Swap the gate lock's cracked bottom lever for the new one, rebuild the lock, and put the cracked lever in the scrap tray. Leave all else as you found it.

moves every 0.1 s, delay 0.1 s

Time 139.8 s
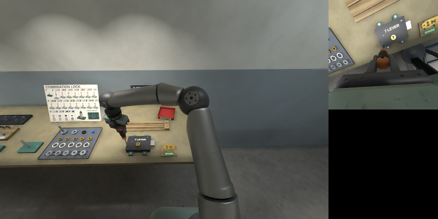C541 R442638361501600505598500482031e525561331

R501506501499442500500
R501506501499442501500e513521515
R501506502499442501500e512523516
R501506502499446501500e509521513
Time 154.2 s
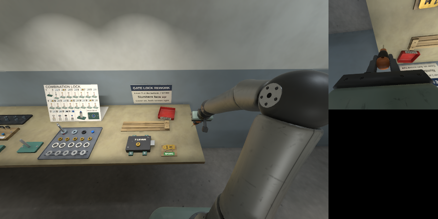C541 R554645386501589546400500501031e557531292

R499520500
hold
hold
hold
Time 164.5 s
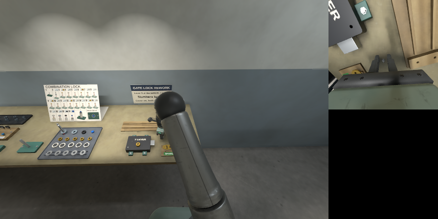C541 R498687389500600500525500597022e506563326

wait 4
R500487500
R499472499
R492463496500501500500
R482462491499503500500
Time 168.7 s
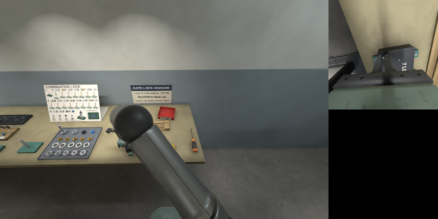C541 R442678362500600500501500600008e482560306

R500500500500497500500
R500496500
R500492500
R500489500
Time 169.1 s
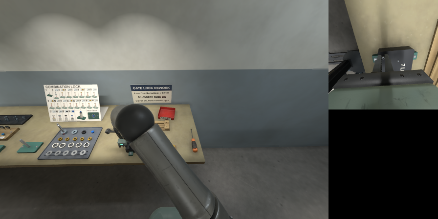C541 R442677362500600500499500600008e482559306

R500489500
R500493500
hold
hold
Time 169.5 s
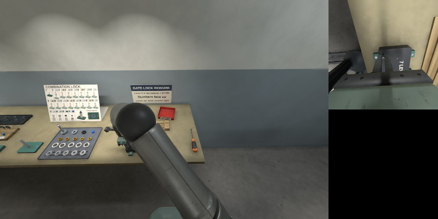C541 R442673362500600500499500600008e483557304

R512494509
R526489519
R538491529
R545497536
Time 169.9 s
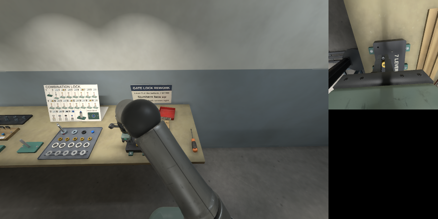C541 R450670367500600500499500600008e486556306

R549500538
R550500538
R550500538
R550500538
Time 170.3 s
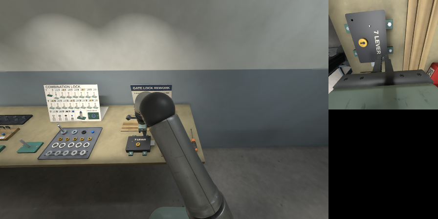C541 R471670384500600500499500600008e496556315

R550500539
R549501538
R548503537
R544506534
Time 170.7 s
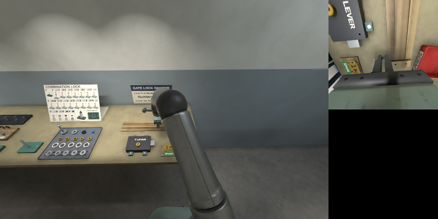C541 R493670400500600500499500600008e507561325

R533512526
R521517516
R509512507
R503504502500499500500
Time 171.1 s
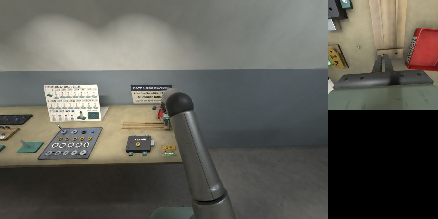C541 R506676410500600500499500600008e515569334

hold
hold
hold
R500506500
R501511500
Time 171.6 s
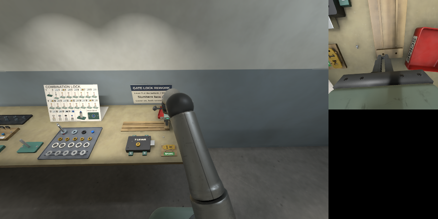C541 R507676410500600500498500600008e515569334

R501511500
R500508500
R500506500
R500504500
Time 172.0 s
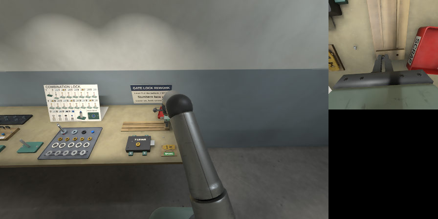C541 R507680410500600500498500600008e515572335

R500502500
R500501500
hold
hold
R500501500
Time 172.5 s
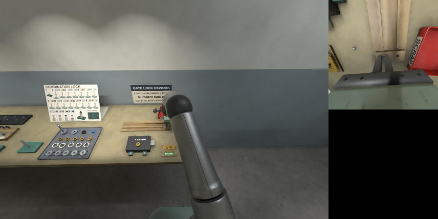C541 R507681410500600500498500600008e515572336

R500502500
R500502500
R500501500500500500514
hold
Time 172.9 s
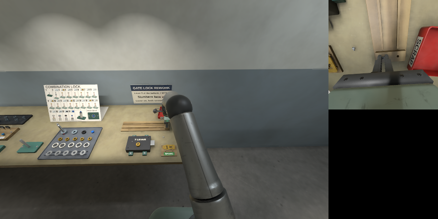C541 R507682410500600500498500600008e514573336

hold
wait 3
R500498500
R500491500
R498482498
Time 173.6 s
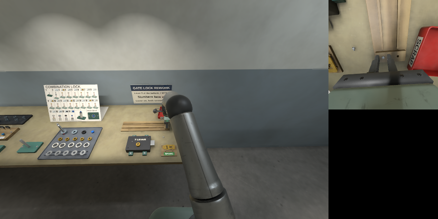C541 R507681410500600500498500600022e515572335

R490470492
R481461483500500500503
R471461474
R465469468500500499507
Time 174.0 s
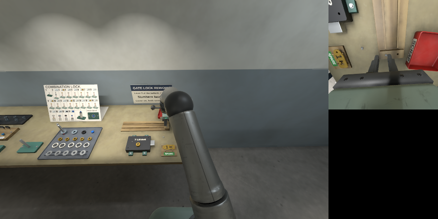C541 R502670407499600500498500600025e513564330

R459482463
R456493460499501500506
R455499460
R455500460500500500507e484489478
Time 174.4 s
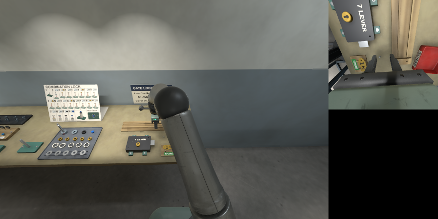C541 R483661389500600500499500600038e503552315

R454500459
R457500460500500500503
R464500467
R473501475
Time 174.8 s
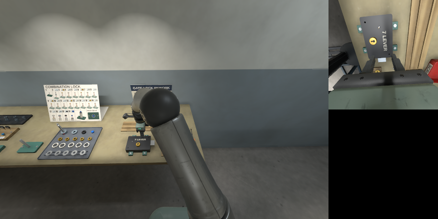C541 R465661373500600500499500600048e497549307

R485500487
hold
hold
hold
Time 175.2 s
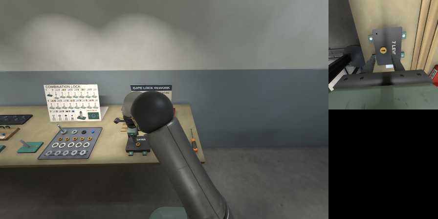C541 R458661367500600500499500600048e494548303

hold
R500518500
R500535500
R500536500
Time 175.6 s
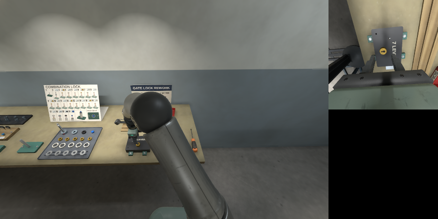C541 R458666367500600500499500600048e493549305

R500527500
R500520500
R500514500
R500507499
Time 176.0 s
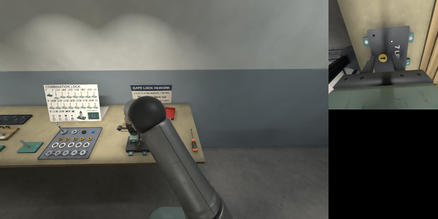C541 R458677367500600500499500600048e490556309

R500502500
hold
R500500500500500500460
R500500500500500500460
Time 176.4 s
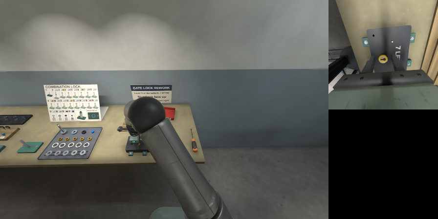C541 R458678367500600500499500600047e489557310

R500500500500500500466
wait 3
R500499500
R500495500
R500492500
R500493501
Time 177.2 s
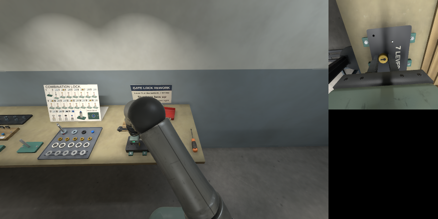C541 R458678366500600500499500600028e490556310

hold
R500497500
hold
hold
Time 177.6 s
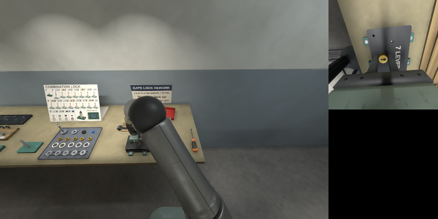C541 R458676367500600500499500600028e490555309

R500495500
R499489503
R494485516
R488486533
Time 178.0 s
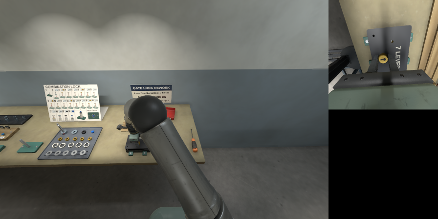C541 R458674367500600500499500600028e491555309

R483492545
R481498552
R480501554
R481502553
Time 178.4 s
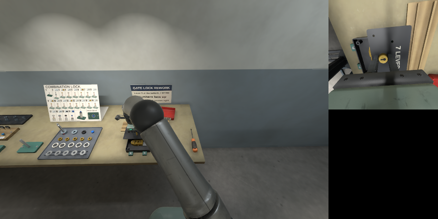C541 R451670385500600499499501600028e488566317

R483505547
R485509540
R490515528
R494520516
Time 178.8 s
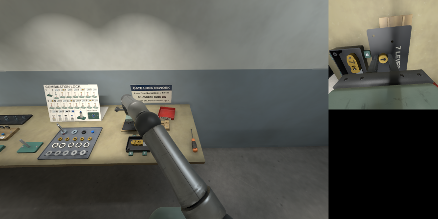C541 R443674407500600499499501600028e486596332

R497516508
R498510503
R499506500
R499505500
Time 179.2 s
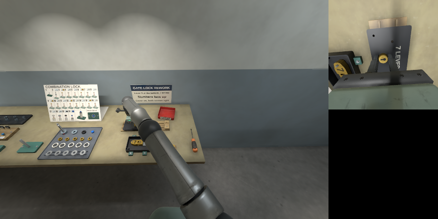C541 R442681410500600500499500600028e486603334

R500503500
R500502500500500500521
hold
hold
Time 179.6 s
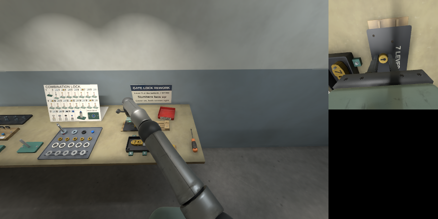C541 R442682410500600500499500600039e486604334

hold
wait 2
R500487500
R501474498
R504472487
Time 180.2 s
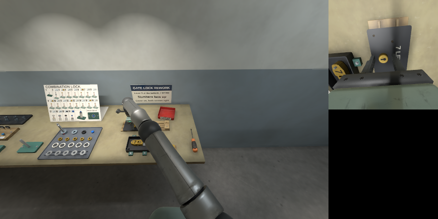C541 R442679410500600500499500600049e486600333

R507477476
R511482465
R514489455
R516494449
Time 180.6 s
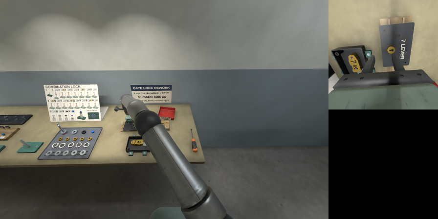C541 R445670401500600500499500600049e486581326

R517498447
R515500454
R511501465
R507501479
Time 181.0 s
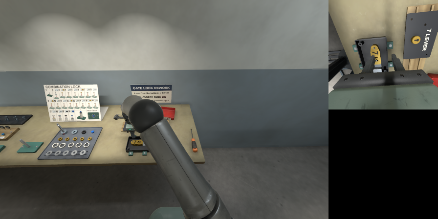C541 R451668379500600501499499600049e488560313

R503500492
hold
R500501500
hold
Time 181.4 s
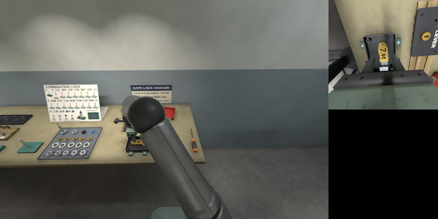C541 R453669374500600500499500600049e489557310

R500500500
hold
R500508500
R501521500
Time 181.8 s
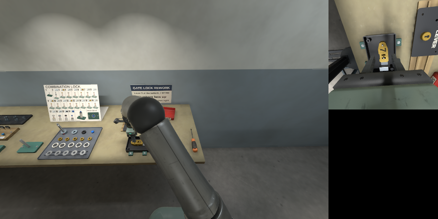C541 R453670374500600500499500600049e489557310

R501528500
R500528500
R500523500
R500516500
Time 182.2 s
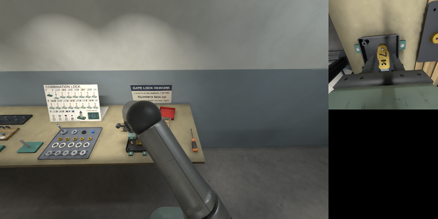C541 R453682373500600500499500600049e486563314

R500509500
hold
R500501500
R500500500500500500460
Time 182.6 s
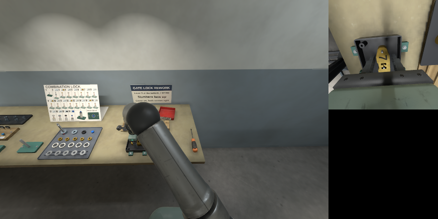C541 R453684373500600500499500600049e486565315

R500500500500500500460
R500500500500500500460
R500500500500500500490
R500500500500500500490
R500500500500500500490
R500498500
R500491500
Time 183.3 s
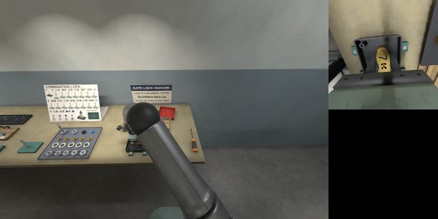C541 R453684373500600500499500600036e486565315

R500483500
R500479500
R500481500
R500488500
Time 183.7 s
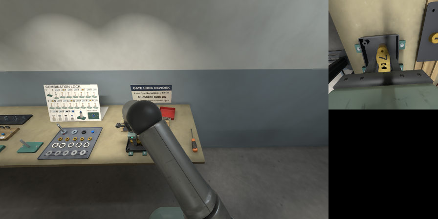C541 R453677373500600500499500600036e487562313

hold
hold
hold
R506493510500489500500e510499508
R512488521500477500500e518499515
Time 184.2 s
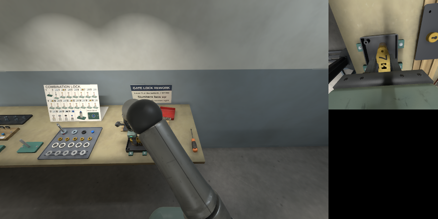C541 R453675374500600500496500600036e489560313

R519490531500467500500
R521496536500460500500
R523498540500457500500
R523498541500456501500
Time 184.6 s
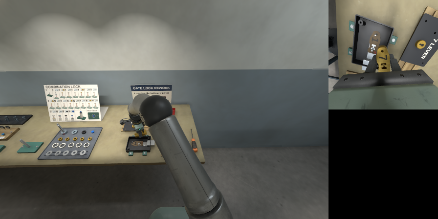C541 R461673386501600500453500588036e496562321

R523499540500456500500
R523500540501456500500
R521504537501459500500
R520509532500464500500
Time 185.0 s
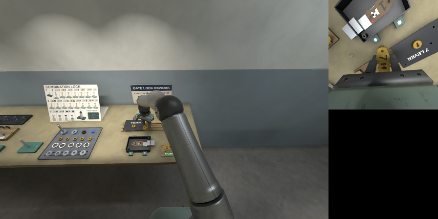C541 R472673406500600500405500532036e509574335

R513516522500474500500
R507519513500485500500
R503515506500493500500
R501509502
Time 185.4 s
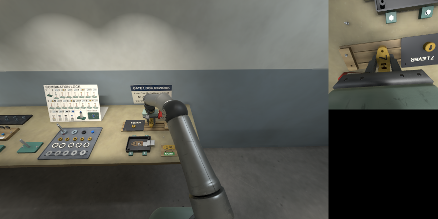C541 R477679414500600500400500500036e512582340

R500506500
R499506499
hold
R500501499501500500512
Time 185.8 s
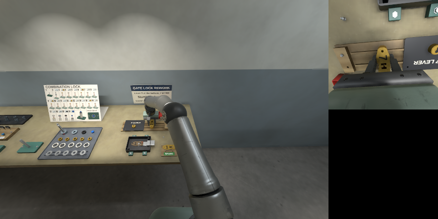C541 R477683414500600500400500498036e512585341

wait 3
R500500500
hold
hold
R500487500
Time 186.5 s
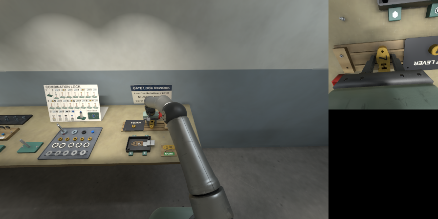C541 R477683414500600501400500498048e512584341

R498474498500503500500
R492471486500516500500
R484476472499530500500
R478483462500540500500
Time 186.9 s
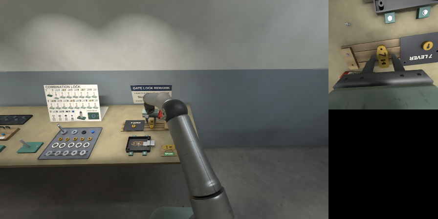C541 R476675412500600501400500509048e511578337

R476491458500546500500
R475497456500548500500
R475499456500549500500
R475500456500549500500
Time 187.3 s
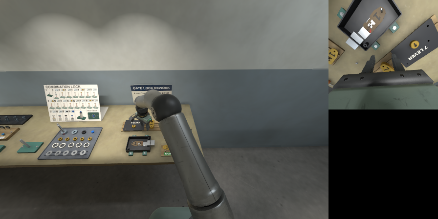C541 R465670394500600501427500569048e501564325

R476501459500547501500
R481501467500537501500
R487500476499526500500
R493500488499514500500
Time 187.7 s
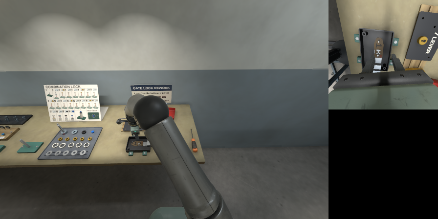C541 R455670377499600501486499599048e491558313

R497500496
R500500500500501500500
hold
hold
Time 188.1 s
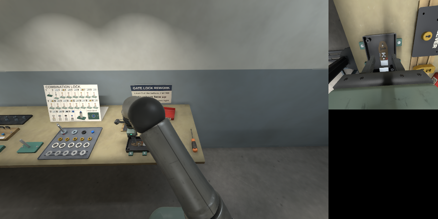C541 R453670373500600500499500600048e489557310

R500514500500499500500
R500528500
R500531500499499499500
R500526500
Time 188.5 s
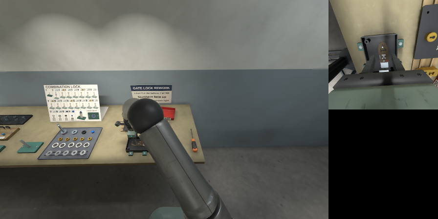C541 R453676373500600500498500600048e488560312

R500520500e499510508
R500514500
R500506500
R500502500
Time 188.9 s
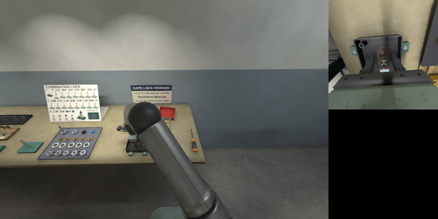C541 R453686373500600500498500600048e486566316

R500500500
R500500500500500500460
R500500500500500500460
R500500500500500500460
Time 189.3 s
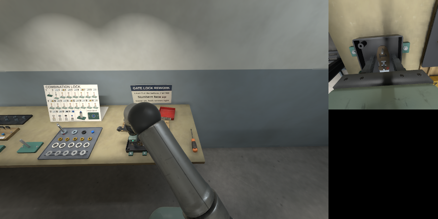C541 R453686373500600500498500600040e486566316

hold
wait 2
R500495500
R500486500
R500480500
